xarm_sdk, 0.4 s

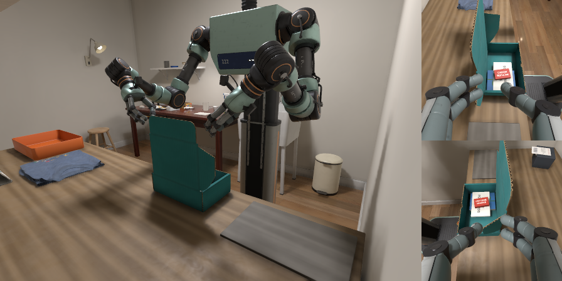R 515 -160 1072, 3 68 -73, 100 -1 4, 26, tips 0 -22 145, 12 21 147, -12 21 147. L 518 149 1074, 1 -68 -73, -100 3 -4, 25, tips 0 22 145, 12 -21 147, -12 -21 146. Base. Camera 1030 514 1230, -76 -58 -29, -60 80 -2
right.set_servo_cartesian([514.9, -160.5, 1072.0, 177.2, -43.2, 91.6])
right.set_gripper_position(173)
right.move_thumb(0.0, -21.9, 145.4)
right.move_index(11.5, 20.9, 146.9)
right.move_middle(-11.5, 20.8, 147.0)
left.set_servo_cartesian([518.1, 149.0, 1073.6, -176.9, -42.7, -93.5])
left.set_gripper_position(172)
left.move_thumb(0.0, 21.8, 145.2)
left.move_index(11.5, -20.7, 146.6)
left.move_middle(-11.5, -20.8, 146.3)
base.move(0.0, 0.0, 0.0)

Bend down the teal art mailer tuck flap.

right.set_servo_cartesian([550.8, -156.6, 1069.6, 176.1, -54.8, 92.4])
right.set_gripper_position(174)
right.move_thumb(0.0, -22.5, 146.2)
right.move_index(11.5, 21.0, 146.9)
right.move_middle(-11.5, 20.9, 147.0)
left.set_servo_cartesian([554.5, 143.6, 1071.1, -176.6, -54.6, -93.4])
left.set_gripper_position(174)
left.move_thumb(0.0, 22.6, 144.8)
left.move_index(11.5, -20.7, 147.2)
left.move_middle(-11.5, -21.1, 146.4)
